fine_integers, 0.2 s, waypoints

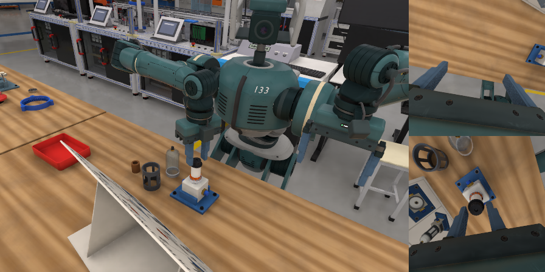R 378 9 143, 0 0 -100, -94 34 0, 37. L 347 318 244, 0 0 -100, 0 -100 0, 110. Base. Camera 852 328 560, -72 -46 -52, -56 82 6
37839,880,14307,18011,-25725,-20,3675,34670,31842,24429,-31414,-20,-11,11000,0,0,0

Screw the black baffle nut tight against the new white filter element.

37873,813,14210,27398,-15399,42,3674,34670,31844,24422,-31415,-19,-7,11000,5,-34,4
